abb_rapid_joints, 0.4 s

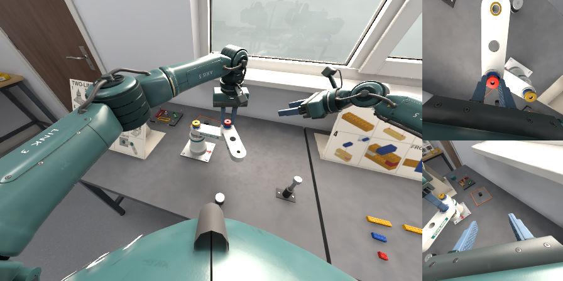R joints 73 69 -74 97 -77 40 -24, 578 -281 247, 60 54 -59, 67 -74 1, 68. L joints 91 -8 -86 45 -91 93 -126, 550 -61 213, 0 0 -100, -2 100 0, 25. Torso joints 401. Base. Head 0 45. Camera 111 0 551, 71 0 -71, 0 -100 0
T_ROB_R: MoveAbsJ [73.5,68.8,-73.8,96.7,-77.0,39.8,-23.9], vmax, fine, tool0;
T_ROB_R: g_MoveTo 67.5;
T_ROB_L: MoveAbsJ [91.3,-8.0,-86.3,45.0,-91.4,93.3,-125.9], vmax, fine, tool0;
T_ROB_L: g_MoveTo 24.6;
Set_torso [400.6];
Set_base [0.0,0.0,0.0];
Set_head [0.1,45.1];

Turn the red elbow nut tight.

T_ROB_L: MoveAbsJ [91.5,-8.0,-86.7,44.9,-91.0,93.2,-165.6], vmax, fine, tool0;
T_ROB_L: g_MoveTo 14.8;
Set_base [-0.1,0.1,0.0];
